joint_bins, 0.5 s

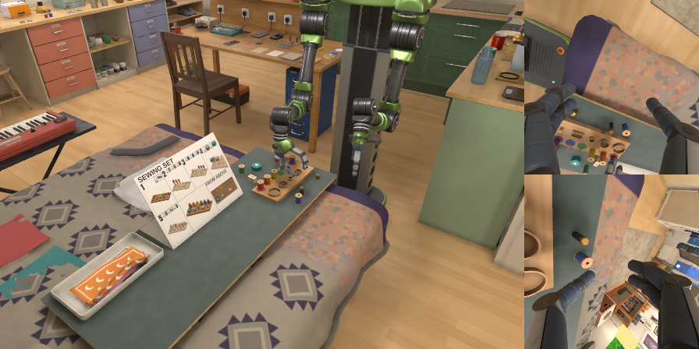R joints -15 22 87 3 -90 -86, 621 25 137, 10 73 -68, -34 66 66, 45, tips 0 -32 146, 12 31 146, -12 31 146. L joints -2 5 122 -14 -89 -162, 517 230 177, 1 0 -100, 94 34 1, 100, tips 0 59 146, 12 -58 146, -12 -58 146. Torso joints 535. Base. Camera 1828 671 1042, -68 -47 -56, -56 83 -1

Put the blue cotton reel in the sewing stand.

110 152 96 87 133 97 92 128 128 128 128 128 128 128 128 128 128 128 128 128 128 128 202 128 128 128 128 128 128 128 128 128 128 128 128 128
